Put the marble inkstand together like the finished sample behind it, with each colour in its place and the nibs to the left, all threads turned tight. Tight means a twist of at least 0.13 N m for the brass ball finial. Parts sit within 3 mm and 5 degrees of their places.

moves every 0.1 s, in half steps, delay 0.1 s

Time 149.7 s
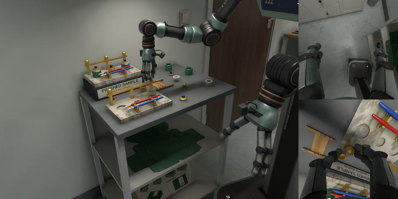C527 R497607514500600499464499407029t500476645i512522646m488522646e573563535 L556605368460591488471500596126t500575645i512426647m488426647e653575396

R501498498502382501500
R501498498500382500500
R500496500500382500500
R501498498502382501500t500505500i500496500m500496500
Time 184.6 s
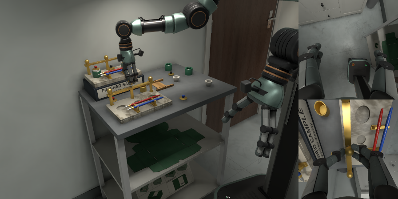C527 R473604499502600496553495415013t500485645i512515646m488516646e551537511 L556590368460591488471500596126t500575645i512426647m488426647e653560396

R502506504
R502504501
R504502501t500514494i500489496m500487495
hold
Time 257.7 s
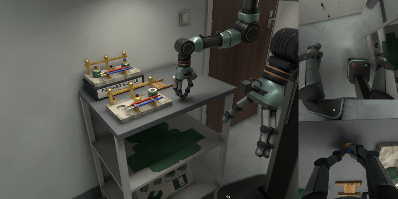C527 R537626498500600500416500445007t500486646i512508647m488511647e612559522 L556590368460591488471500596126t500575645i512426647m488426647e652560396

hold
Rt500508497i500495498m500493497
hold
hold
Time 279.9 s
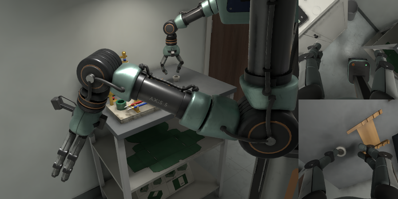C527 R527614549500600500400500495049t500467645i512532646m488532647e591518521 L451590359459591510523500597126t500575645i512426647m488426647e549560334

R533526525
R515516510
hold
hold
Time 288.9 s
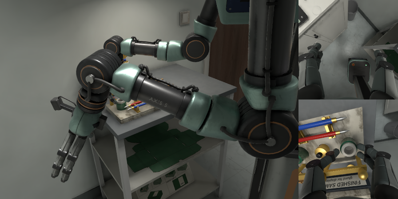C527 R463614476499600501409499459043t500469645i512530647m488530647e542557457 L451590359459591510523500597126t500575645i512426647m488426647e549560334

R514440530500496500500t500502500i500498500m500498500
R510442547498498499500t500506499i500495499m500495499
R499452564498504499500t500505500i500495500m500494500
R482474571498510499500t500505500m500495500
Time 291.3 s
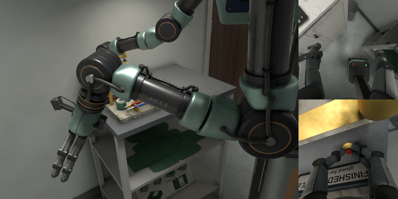C527 R449626504500600500405500469013t500485644i512515646m488515646e520541477 L451590359459591510523500597126t500575645i512426647m488426647e549560334

Rt500501500i500499500m500499500
Rt500504499i500497499m500497499
Rt500503500i500496500m500496500
Rt500503501
Rt500502501i500497501m500497501
Rt500497500i500496500m500502500
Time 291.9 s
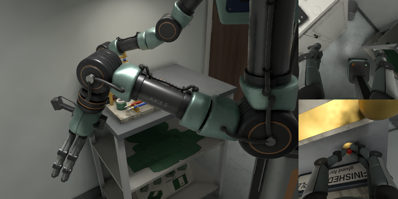C527 R449626504500600500405500469007t500488645i512512646m488512646e520541477 L451590359459591510523500597126t500575645i512426647m488426647e549560334

Rt500497500i500495500
Rt500502500i500499500m500498500
Rt500507499i500498499m500495499
Rt500511497i500496498m500492498
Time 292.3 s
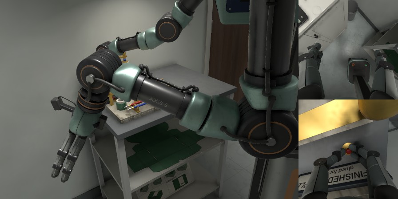C527 R449626504500600500405500469008t500486645i512509647m488513646e520541477 L451590359459591510523500597126t500575645i512426647m488426647e549560334

Rt500511495i500494497m500492497
Rt500510495i500493497m500491497
hold
Rt500509496m500490496
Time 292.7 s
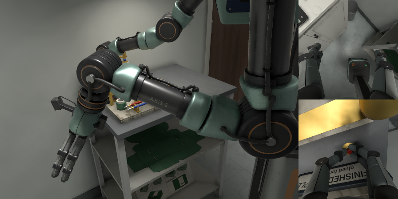C527 R450626504500600500405500469003t500490645i512508646m488511646e520541477 L451590359459591510523500597126t500575645i512426647m488426647e549560334

R501496498
R503478497499500502500
R507454495t500507497i500496499m500492497
R515426489495498503500t500506498i500498499m500493497
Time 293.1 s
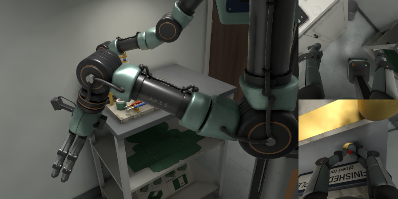C527 R449626503500600500405500469002t500490645i512507645m488510646e521542477 L451590359459591510523500597126t500575645i512426647m488426647e549560334

R524410478492496506500
R534406466489494507500t500507497i500497499m500492497
R540416455489492507500t500508496i500496498m500491496
R542442441488492505500t500510496i500495498m500490496
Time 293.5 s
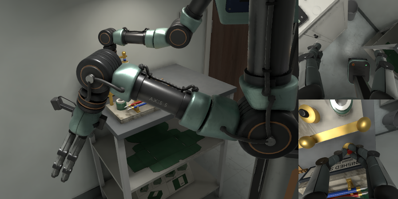C527 R453609499496600495406495467002t500490645i512508646m488510646e532549477 L451590359459591510523500597126t500575645i512426647m488426647e549560334

R542472428488492505500t500509496
R536504420488494505500
R527524421489494507500
R516534438491496505500
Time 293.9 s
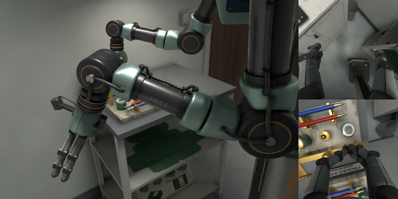C527 R461602486492599487408488463002t500490645i512507646m488510646e542554473 L451590359459591510523500597126t500575645i512426647m488426647e549560334

R509534458493496502500t500506498i500498499m500493497
R504522480
hold
hold
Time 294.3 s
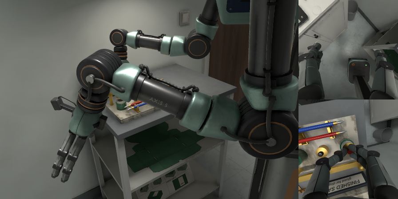C527 R463608476491598482409484461002t500490645i512508646m488510646e546557467 L451590359459591510523500597126t500575645i512426647m488426647e549560334

hold
R506500500502500501500
R508504499504500501500
R507508498
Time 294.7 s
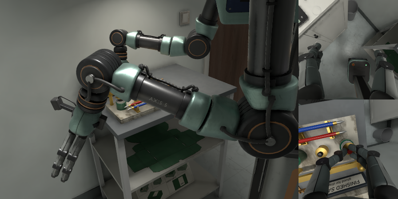C527 R463609476491598482409484461002t500490645i512508646m488510646e546557467 L451590359459591510523500597126t500575645i512426647m488426647e549560334

R501506498
R500504500
R502502501
R504502501
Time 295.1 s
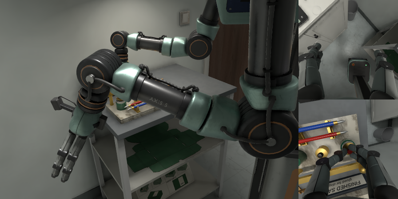C527 R464610476490598484409485461002t500490645i512508646m488510646e547557466 L451590359459591510523500597126t500575645i512426647m488426647e549560334

R504502501506500500500
R503504497518500497500
R499506492529500493500
R499504492522500495500
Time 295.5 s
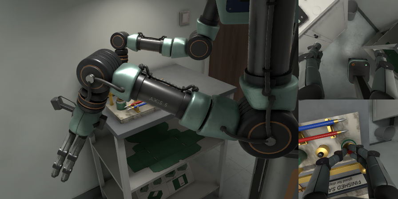C527 R464611477491599489409487460002t500490645i512508646m488510646e547558464 L451590359459591510523500597126t500575645i512426647m488426647e549560334

R500500494
R501498498503498500500
hold
R503498503500500500500
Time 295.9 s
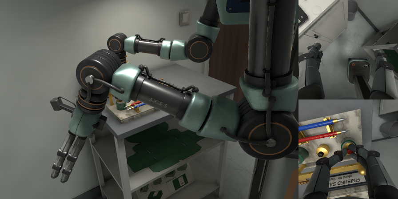C527 R464612476494600499409494459002t500490645i512508646m488511646e545558458 L451590359459591510523500597126t500575645i512426647m488426647e549560334

Rt500504498i500498500m500494498
R503500500t500502499i500499500m500498499
Rt500499500i500501500m500501500
Rt500498500i500502500m500502500
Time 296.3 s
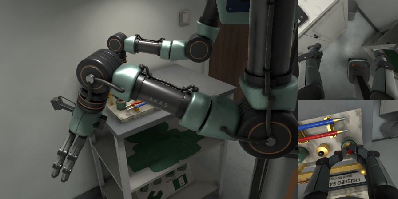C527 R464612476494600499409494459003t500489645i512508646m488511646e545558458 L451590359459591510523500597126t500575645i512426647m488426647e549560334

Rt500497500i500504500m500503500
Rt500496500i500505500m500504500
Rt500495500i500507500m500505500
Ri500506501
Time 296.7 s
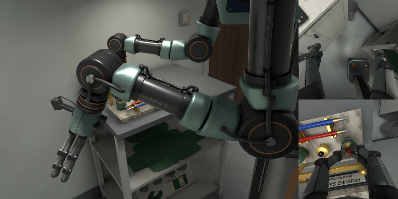C527 R464612476494600499409494459009t500487645i512511646m488514647e545558458 L451590359459591510523500597126t500575645i512426647m488426647e549560334

Ri500504501m500501500
Ri500501501
R501494498t500495500i500504500m500503500
R504480498t500487500i500513500m500512500
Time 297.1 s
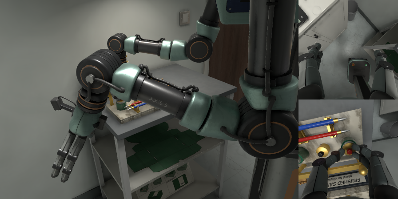C527 R464612476494600499409494459017t500483645i512516647m488517647e545558458 L451590359459591510523500597126t500575645i512426647m488426647e549560334

R509462495t500480500i500521500m500520500
R525452482t500475500i500526500m500526500
R543450471t500473500i500528500m500528500
R556456461t500473500i500528500m500529500
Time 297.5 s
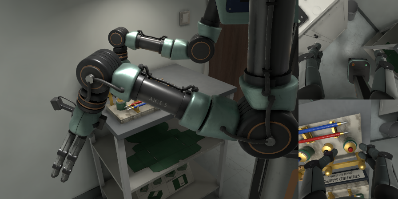C527 R467605474493600499409494459061t500460646i512538647m488538647e547558457 L451590359459591510523500597126t500575645i512426647m488426647e549560334

R559462461t500472500i500526500m500524500
R551472467t500476499i500519500m500519500
R538480477t500486499i500513499m500513499
R522488487i500508499m500509499
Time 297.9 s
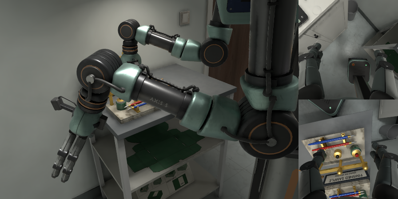C527 R478598467493600499409493459123t500428646i512568647m488567647e555560448 L452590359459591510523500597126t500575645i512426647m488426647e549560334

Rt500499500
hold
hold
hold
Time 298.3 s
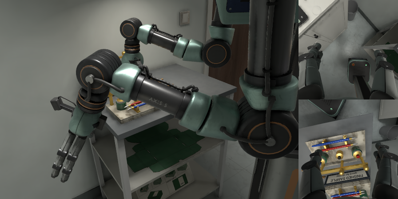C527 R479597466494600499409494459126t500425645i512574646m488574646e557560446 L451590359459591510523500597126t500575645i512426647m488426647e549560334

hold
hold
hold
hold
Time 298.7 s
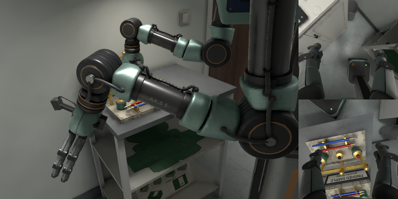C527 R480597466494600499409494459126t500425645i512574646m488574646e557560446 L451590359459591510523500597126t500575645i512426647m488426647e549560334

hold
hold
hold
hold
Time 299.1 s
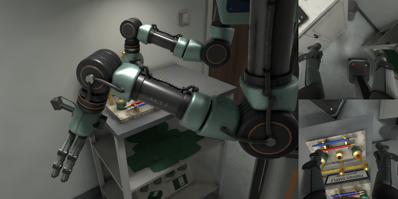C527 R479597466494600499409494459126t500425645i512574646m488574646e557560446 L451590359459591510523500597126t500575645i512426647m488426647e549560334

done
